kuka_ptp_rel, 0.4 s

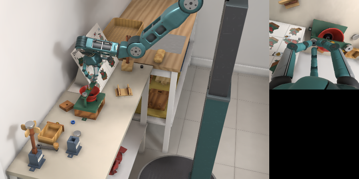R joints -10 35 62 -38 -113 -72, 541 15 177, 0 0 -100, 32 95 0, 15, tips 0 -16 152, 13 8 153, -13 8 153. Torso joints 836. Base. Camera -30 1494 1229, 18 -79 -58, -97 -25 4

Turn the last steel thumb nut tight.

PTP_REL {A1 -0.02, A2 0.08, A3 -0.13, A4 -0.03, A5 0.01, A6 0.04}
GRIP(14.3)
